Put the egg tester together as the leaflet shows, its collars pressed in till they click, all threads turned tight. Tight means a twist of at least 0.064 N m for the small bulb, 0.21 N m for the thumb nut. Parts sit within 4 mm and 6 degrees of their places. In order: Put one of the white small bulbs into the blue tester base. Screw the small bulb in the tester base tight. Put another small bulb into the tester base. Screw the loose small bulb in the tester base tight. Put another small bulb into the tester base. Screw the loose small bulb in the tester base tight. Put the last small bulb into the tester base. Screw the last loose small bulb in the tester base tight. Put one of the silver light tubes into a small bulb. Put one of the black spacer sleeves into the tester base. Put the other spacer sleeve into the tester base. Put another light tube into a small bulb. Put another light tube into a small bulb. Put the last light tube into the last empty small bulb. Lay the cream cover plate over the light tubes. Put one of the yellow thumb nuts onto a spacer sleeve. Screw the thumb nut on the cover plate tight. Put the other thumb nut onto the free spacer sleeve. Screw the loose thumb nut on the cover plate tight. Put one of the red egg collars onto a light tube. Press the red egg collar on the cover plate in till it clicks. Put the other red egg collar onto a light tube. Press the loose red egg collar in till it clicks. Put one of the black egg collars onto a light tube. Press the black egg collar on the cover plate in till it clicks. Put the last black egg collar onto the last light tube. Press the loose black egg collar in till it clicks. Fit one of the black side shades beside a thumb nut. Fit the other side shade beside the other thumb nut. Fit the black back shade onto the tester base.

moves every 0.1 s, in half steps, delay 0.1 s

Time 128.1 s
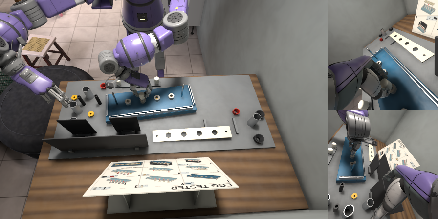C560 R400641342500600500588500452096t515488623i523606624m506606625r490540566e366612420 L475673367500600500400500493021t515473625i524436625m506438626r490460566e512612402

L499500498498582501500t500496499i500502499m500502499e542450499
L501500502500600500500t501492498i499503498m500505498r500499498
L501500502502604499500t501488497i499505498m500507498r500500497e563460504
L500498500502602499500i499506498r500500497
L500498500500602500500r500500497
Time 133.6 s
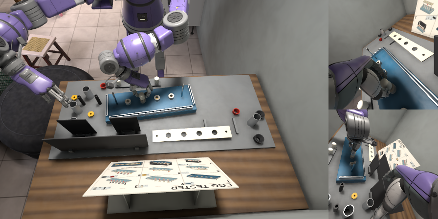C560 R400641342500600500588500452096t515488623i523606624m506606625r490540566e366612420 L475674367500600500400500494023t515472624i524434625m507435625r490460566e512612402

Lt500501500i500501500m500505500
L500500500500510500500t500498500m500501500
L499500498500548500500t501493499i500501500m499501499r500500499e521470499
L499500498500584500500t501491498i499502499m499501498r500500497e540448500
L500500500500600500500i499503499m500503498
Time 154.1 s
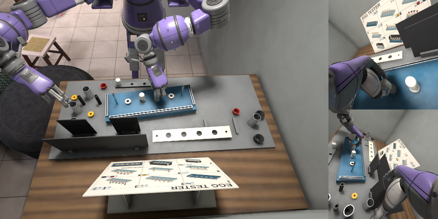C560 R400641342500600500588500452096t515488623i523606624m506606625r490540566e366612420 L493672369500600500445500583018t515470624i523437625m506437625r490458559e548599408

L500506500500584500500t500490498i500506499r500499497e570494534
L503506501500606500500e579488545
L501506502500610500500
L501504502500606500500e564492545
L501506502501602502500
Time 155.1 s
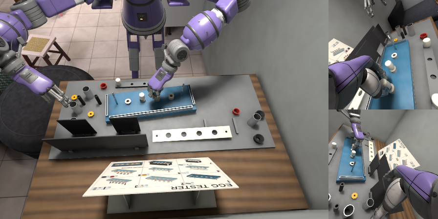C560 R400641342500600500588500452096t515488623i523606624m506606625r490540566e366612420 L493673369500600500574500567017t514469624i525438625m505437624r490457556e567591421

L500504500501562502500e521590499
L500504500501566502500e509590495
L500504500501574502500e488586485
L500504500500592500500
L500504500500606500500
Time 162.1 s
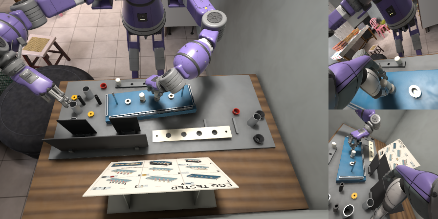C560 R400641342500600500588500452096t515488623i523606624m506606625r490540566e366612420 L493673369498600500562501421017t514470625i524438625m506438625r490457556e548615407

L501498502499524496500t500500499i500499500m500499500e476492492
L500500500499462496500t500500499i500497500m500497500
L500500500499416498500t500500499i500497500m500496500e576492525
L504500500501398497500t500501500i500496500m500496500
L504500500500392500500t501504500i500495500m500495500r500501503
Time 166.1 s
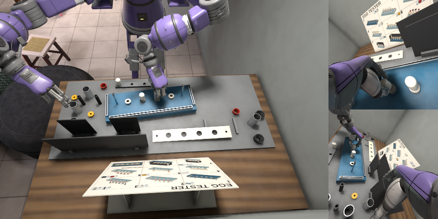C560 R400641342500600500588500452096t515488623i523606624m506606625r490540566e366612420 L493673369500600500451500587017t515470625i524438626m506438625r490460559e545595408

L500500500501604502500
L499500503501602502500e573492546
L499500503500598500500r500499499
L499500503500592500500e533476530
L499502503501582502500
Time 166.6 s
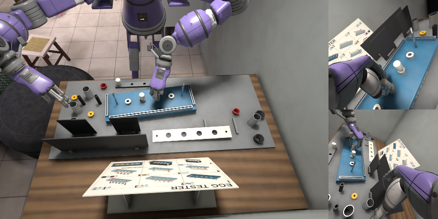C560 R400641342500600500588500452096t515488623i523606624m506606625r490540566e366612420 L493673369501600500541500591017t514470624i524438626m506437625r490458557e564592418

L499500503501564502500t502489497r499499499e483452506
L500500500501550502500e480466499
L499500498502542499500e504510499
L500500500502542499500
L498500501500552500500e541592502
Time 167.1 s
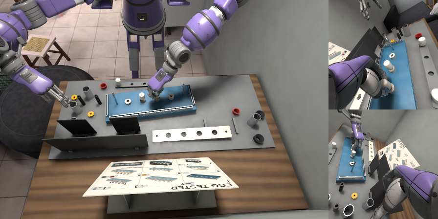C560 R400641342500600500588500452096t515488623i523606624m506606625r490540566e366612420 L493673369500600500582500558017t514470625i524438626m506438625r489457556e564587420

L498500501500566500500e532614499
L501498502501574502500e510604492
L501500502500584500500
L501500502500596500500
L501498502500604500500e429528452
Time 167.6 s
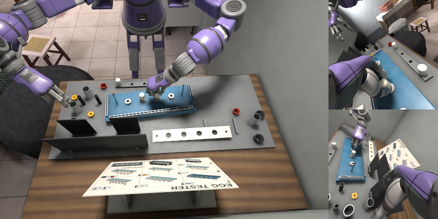C560 R400641342500600500588500452096t515488623i523606624m506606625r490540566e366612420 L493673369500600500600500504017t514470625i524438626m506438625r489457556e568610418

L500498500500604500500
L500498500499602498500
L501498502499602498500t502489497i499505498e404498459
L501498502499580498500t501495499i499502499m500502499
L501498502499548496500t500499500i500499500m500499500
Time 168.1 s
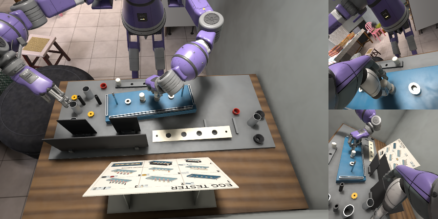C560 R400641342500600500588500452096t515488623i523606624m506606625r490540566e366612420 L493673369498600500555501416017t514471625i524439625m506438625r489457556e546615406

L501498502499492496500t499500500i500498500m500498500
L502500499499434496500t499501499i500498500m500497500e561496520
L502500499499404498500t500501499i500497500m500497500
L502500499500396500500t501503499i500495500m500495500e598490546
L502500499500392500500t501504500i500494500m500495500r500502505
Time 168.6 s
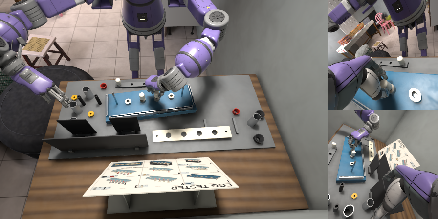C560 R400641342500600500588500452096t515488623i523606624m506606625r490540566e366612420 L492673369500600500582500442024t514474624i524435625m506435625r489457556e551615408

L502500499500394500500t501502500r501501505e581476551
L502500499498402501500r501500506
L500500500498412501500t500499500r500501505e543450535
L500500500499418503500r500501505
L500498500499428503500i500501500r500501503e510432515
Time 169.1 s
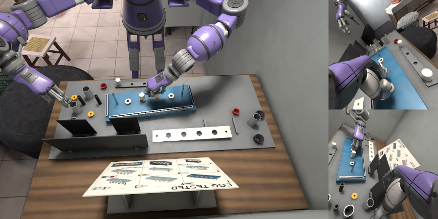C560 R400641342500600500588500452096t515488623i523606624m506606625r490540566e366612420 L493673369501600500598499520031t515476624i524430625m506430625r490459563e569607419

L501500502498438501500e501452508
L500498504500440500500e507488506
Re500498500 L499500503501436502500e512530504
L500500500500424500500e511554500
L500498496500416500500
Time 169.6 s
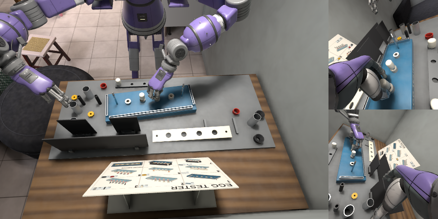C560 R400641342500600500588500452096t515488623i523606624m506606625r490540566e366612420 L493673370500600501568500573030t515476624i524431625m506430625r490460566e571601422

L499500496498406501500
L497500499498400501500
L499500498500396500500e430510449
L500500500502394499500
L500500500501396497500e409498451
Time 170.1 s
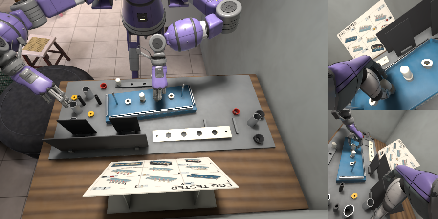C560 R400641342500600500588500452096t515488623i523606624m506606625r490540566e366612420 L493673369498600500479500598030t515476624i524431625m506430625r490460566e562609414

L498500501501396497500e405498457
L499502503501394497500e408480464
L499504503504396499500e407456473
L500498500503394497500e411464480
L500496500501404497500t500497500i500504500m500504500e433494487
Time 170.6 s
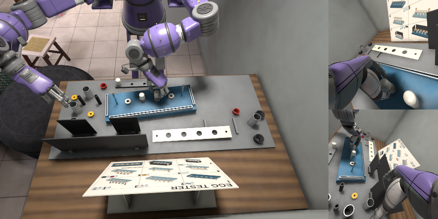C560 R400641342500600500588500452096t515488623i523606624m506606625r490540566e366612420 L493674369499600500412499547030t515476624i524431625m506430625r490460566e539605404

L501502502502430499500t500496500i500505500m500505500e457498493
L500504500500460500500t500496500i499506500m500505500
L500502500500482500500t500496500i499506500m500505500e487494499
Lt500501500i500506500m500505500
Li500501500m500505500
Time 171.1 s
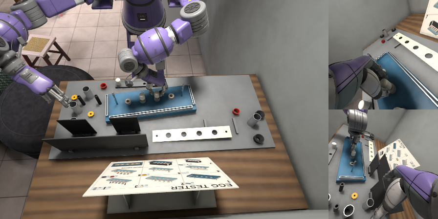C560 R400641342500600500588500452096t515488623i523606624m506606625r490540566e366612420 L493674369500600500400500494020t515472624i524437626m506437625r490460566e528603402

Lt501498499i500503499m500501499
L498500501500514500500t501492498i499505498m500502498r500500499
L497500499500552500500t501488498i499507498m500504498r500500497
L499500498500586500500t500492498i499506498e540470511
L500500500500602500500t501492498i499507498r500500497
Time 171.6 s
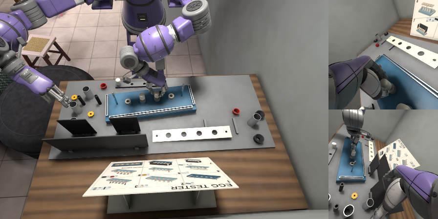C560 R400641342500600500588500452096t515488623i523606624m506606625r490540566e366612420 L493674369500600500402500519018t515471624i524438626m507438625r490460564e530602403

L500500500500604500500t501491498m499505498r500500497
L500498500500604500500t501490498i498508498m499506498e569472525
L498498501500604500500r500500497
L499500503500602500500m500505498e580482536
L499500503501602502500t501490497r500499497
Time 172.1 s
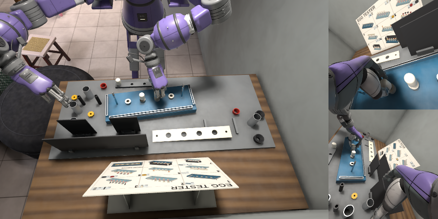C560 R400641342500600500588500452096t515488623i523606624m506606625r490540566e366612420 L493674369500600500451500587017t515471624i524438626m506439625r490460560e547595408

L499500503501602502500e579494545
L501500502501600502500
L499500503501598502500r500499499e546484536
L500500504501592502500
L500500504501572502500e486448509
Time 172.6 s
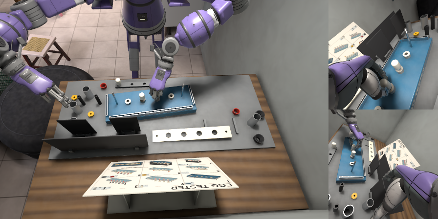C560 R400641342500600500588500452096t515488623i523606624m506606625r490540566e366612420 L493674369500600500542500591017t514470624i524438626m506438625r490458557e565592419

L501500502501552502500
L500498500500540500500e489486498
L500498500500538500500
L500498500502542499500e537572501
Re500500500 L498498501502554499500e541604502
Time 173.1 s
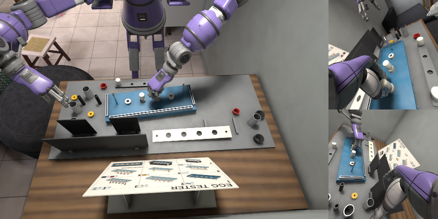C560 R400641342500600500588500452096t515488623i523606624m506606625r490540566e366612420 L493674369500600498584501555017t514471624i524438626m506438625r490458556e564586420

L501498502503566501500t502493499i499506498m500504498r500499499e526616497
L501498502503574501500t502492498
L503498501500586500500t502490498i499507498m500505498
L501498502500600500500i499508497
L501498502500604500500
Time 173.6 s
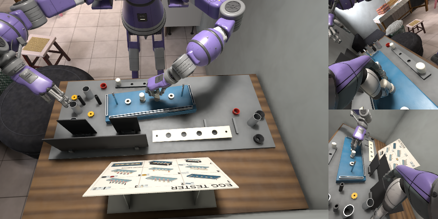C560 R400641342500600500588500452096t515488623i523606624m506606625r490540566e366612420 L493674369500600500599500490018t514471624i524438626m506438625r490457555e567610417

L501498502500606500500e410514448
L501498502499604498500
L501498502499598498500t501493498i499505498m500504498
L501498502499572498500t500498500i500501500m500501500
L501498502499532498500t500501500i500499500m500499500
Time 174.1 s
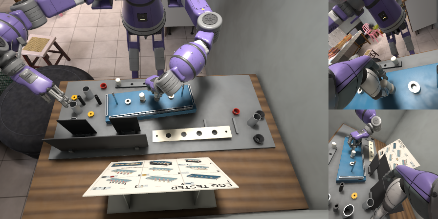C560 R400641342500600500588500452096t515488623i523606624m506606625r490540566e366612420 L492674369499600500551501414018t514472624i524439625m506439625r490457555e544616406

L502498499499474498500i500498500m500498500e525490510
L502500499499422498500t500501500i500498500m500497500
L503500501500398500500t500502500i500497500m500497500e598492540
L501500502501394502500t500504500i500494500m500494500r500501502
L500500500501394502500t500502500r500502506e590484552
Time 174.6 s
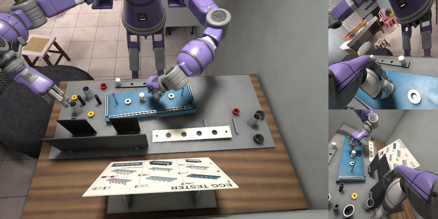C560 R400641342500600500588500452096t515488623i523606624m506606625r490540566e366612420 L493674369500600499579499439023t514474625i524436626m506435625r490457555e553614409

L500500500501398502500t501501500r500502508
L501498502501402502500r500502506e558466542
L501498502499410503500r500501504e538444533
L500500500499420503500r500500503
L498498501499432503500r500500502e502436510
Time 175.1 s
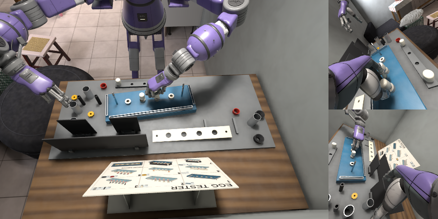C560 R400641342500600500588500452096t515488623i523606624m506606625r490540566e366612420 L493674369501600500597499525031t515476625i524430626m506430625r490460564e569606420

L499502503501440502500e498460505
L499500503501440502500e508500505
Re501506497 L499502503502432499500e514542503
L500498500500422500500e505554496
L500496496498414501500
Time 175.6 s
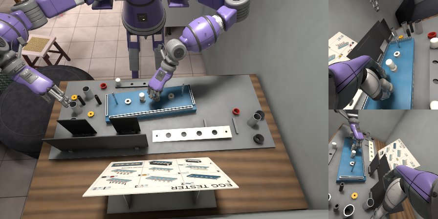C560 R400641342500600500588500452096t515488623i523606624m506606625r490540566e366612420 L493674370500600501559499580031t515476625i524430626m506430625r490460566e571602422

L499500498498404501500
L499498498498398501500e441514456
L499500498500394500500
L500502500501394497500e416504448
L501502502501396497500e410502453
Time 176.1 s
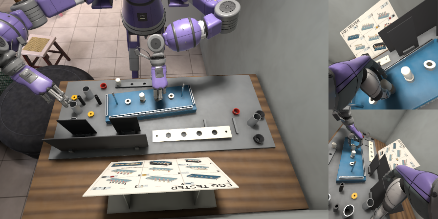C560 R400641342500600500588500452096t515488623i523606624m506606625r490540566e366612420 L493673369498600500483500599031t515476625i524430626m506430625r490460566e561608414

L500500500501396497500e411498461
L498500501504394499500e409476468
L499502503504396499500e407458475
L500498500501396497500e416472482
L498498501501410497500t500494500i500506500m500505500
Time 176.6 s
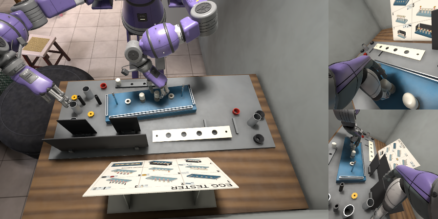C560 R400641342500600500588500452096t515488623i523606624m506606625r490540566e366612420 L493674369499600499406499533031t515476625i524430626m506430625r490460566e538604404

L499502503502440499500e466510494
L501506502502468499500t500494500i499506500m500505500
L500502500500488500500t500495500i499506500m500505500e491496499
Lt500500499i500506500m500505500
L500500500500500500500i500501499m500505499
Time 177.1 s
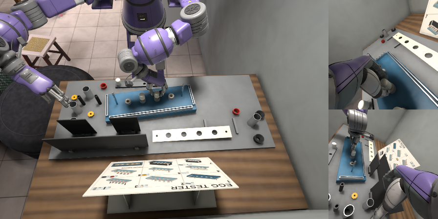C560 R400641342500600500588500452096t515488623i523606624m506606625r490540566e366612420 L493674369500600499400500494019t515471625i524437626m506437626r490460566e529605402

Lt501494499i499504499m500502499
L500500500500524500500t501487497i499506498m500503498r500500498
L500500500500568500500t502482495i499509497m500505497r500500497
L500500500500600500500t501486496i499508497r500500497e547466512
L500500500500612500500t502485496i498509497r500500497
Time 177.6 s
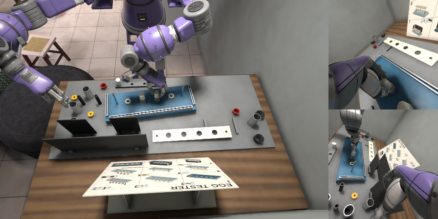C560 R400641342500600500588500452096t515488623i523606624m506606625r490540566e366612420 L493674369500600500404500527017t515470624i525438626m506438625r490460564e531603403

L500498500500610500500t502483495i498510497m500507497r500500497e573470524
L500498500500612500500t502482495i498511497r500500497e582472531
L500498500500610500500r500500497
L500498500500612500500m500508497r500499497e591488545
L500498500501612502500e582490548
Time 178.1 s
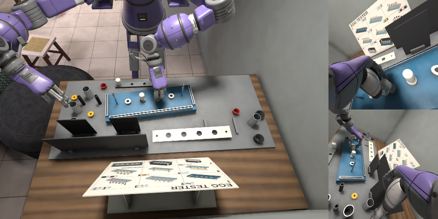C560 R400641342500600500588500452096t515488623i523606624m506606625r490540566e366612420 L493674369500600500474500597016t515469624i525438626m506438625r490460559e551595410

L498500501501610502500e569486547
L499500503499598503500r500499499
L499498503501576502500
L498498501501558502500e495464508
L497500503501552502500t504483495r500499499
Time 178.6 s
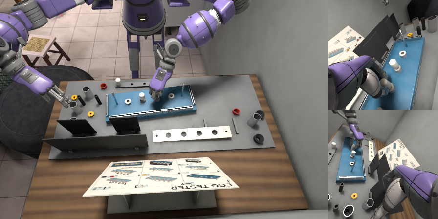C560 R400641342500600500588500452096t515488623i523606624m506606625r490540566e366612420 L493674369500600500556500583016t514469624i525437626m506438625r490458557e566592420

L499500503500550500500
L498498501500544500500e490490497
L497498499500538500500
L498498501503538501500e537570503
L499498503503538501500e536578504
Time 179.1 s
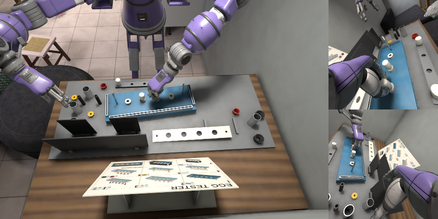C560 R400641342500600500588500452096t515488623i523606624m506606625r490540566e366612420 L493674369500600499585501553016t516469625i525438626m506438625r490457556e564588420

Re500500500 L497498503500540500500e523572500
L497498503500550500500e509574495
L499498503502574499500e489586483
L499498503502596499500t500482494m500507497
L500498504502608499500
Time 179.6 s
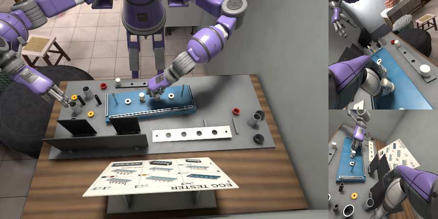C560 R400641342500600500588500452096t515488623i523606624m506606625r490540566e366612420 L493674369500600499600500504016t518469625i524437626m506439625r490457556e568608419

L498498505502600499500t497483494i498513496e425522453
L500498504501558502500t494485495i498511496m500506497
Lt492487496i498508497m500505498
Lt491485495i498508497m500506497
Lt492483494m500508496
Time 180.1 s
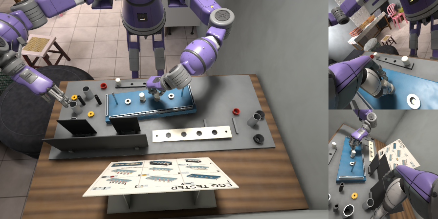C560 R400641342500600500588500452096t515488623i523606624m506606625r490540566e366612420 L493674370499600500587501450015t520469625i524440625m506438625r490457556e556615411

hold
L499498498499502498500
L499498498499534498500t492483494
L499500498499574498500
L497498497500568500500t490484495e431498470
L497498497500536500500
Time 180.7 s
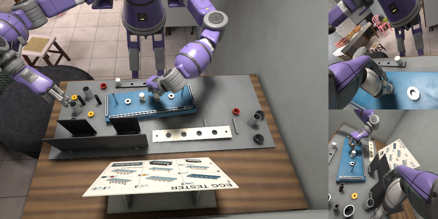C560 R400641342500600500588500452096t515488623i523606624m506606625r490540566e366612420 L493674370500600500572500430013t521468624i524441625m505437625r490457556e550616408

hold
L495498498
Lt494488496i499505499
Lt495494498i500502499m500504498
Lt499500500i500499500m500499500
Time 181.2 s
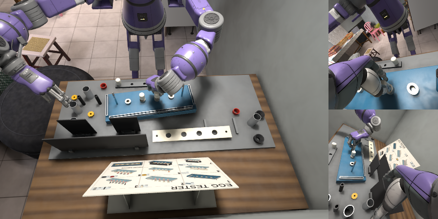C560 R400641342500600500588500452096t515488623i523606624m506606625r490540566e366612420 L493674370500600500560500420012t522467624i523441625m506437625r490457556e545615406

Lt499501500
Lt499502500i500498500m500498500
Lt498502500i500498500m500498500
Lt498503500i500497500m500496500
Lt495508499i500490500m500493500r500502504
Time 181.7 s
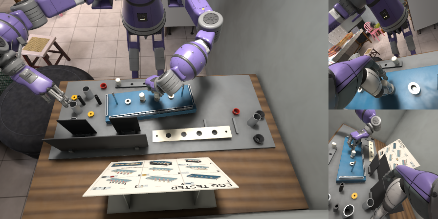C560 R400641342500600500588500452096t515488623i523606624m506606625r490540566e366612420 L493674369500600500560500420020t523471625i524438625m506435625r490457556e545615406

Lt493509499m500495500r500503506
Lt494506499i500494500r500502508
Lt497501500m501499500
Lr500500504
hold
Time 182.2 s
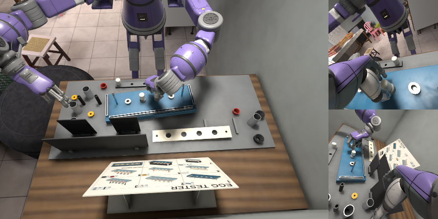C560 R400641342500600500588500452096t515488623i523606624m506606625r490540566e366612420 L492674369500600500560500420035t516479624i524429625m506429625r490460564e545615406

hold
L502476499
L500452500500498500500t499501500i500499500m500499500
L493438505500492500500
L485442510500484500500
L468466516500464500500e528478511
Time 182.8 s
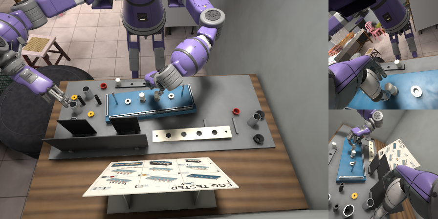C560 R400641342500600500588500452096t515488623i523606624m506606625r490540566e366612420 L492666370500600500562500421036t515479624i524428625m507428625r490460566e546612406

L453492522500444500500e541488519
L447510528501436502500e544496520
L443514530501432502500e539492519
L443514530501434502500e530484517
L441514531501432502500e519478512
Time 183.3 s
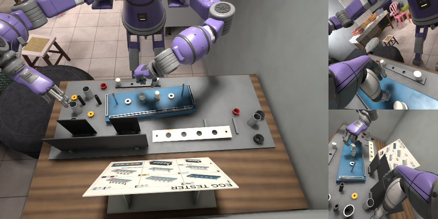C560 R400641342500600500588500452096t515488623i523606624m506606625r490540566e366612420 L482663375500600499588499453036t515479624i524428625m507428625r490460566e555608410

L442514528501432502500e507462508
L443516530499434503500
L448512526499442503500
L456512525501450502500e458424496
L463510520500456500500e451434495
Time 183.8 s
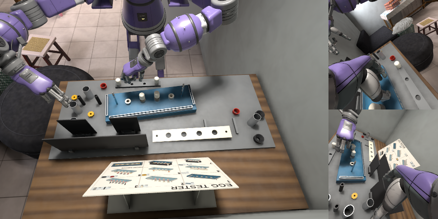C560 R400641342500600500588500452096t515488623i523606624m506606625r490540566e366612420 L465667383500600500599500517036t515479624i524428625m507428625r490460566e555596412

L463510522500456500500e464480490
L460510524501454502500e474526482
L456512521501450502500e474550476
Re500502500 L452510520498444501500e455550472
L449510523498442501500e436542473
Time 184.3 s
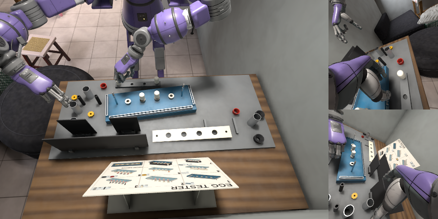C560 R400641342500600500588500452096t515488623i523606624m506606625r490540566e366612420 L455670389500600501583499556036t515479624i524428625m507428625r490460566e545594408

L453510524498446501500e423526477
L459512522500452500500e427516482
L470512516500464500500
L480512510500476500500
L489508506500488500500
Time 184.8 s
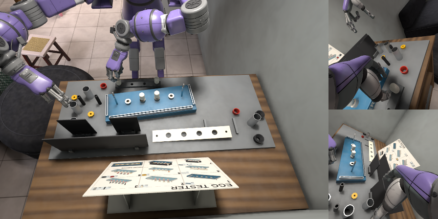C560 R400641342500600500588500452096t515488623i523606624m506606625r490540566e366612420 L443672394500600500550500587036t515479624i524428625m507428625r490460566e527601403

hold
L500500500
hold
L500506500
L501522502
L499536503
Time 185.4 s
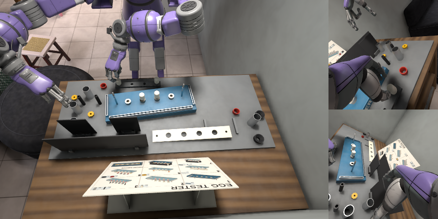C560 R400641342500600500588500452096t515488623i523606624m506606625r490540566e366612420 L442674395500600500545500589036t515479624i524428625m507428625r490460566e525603402

L499538503
L500534500
L500526500e493510498
L500518500e497508499
Le502506499
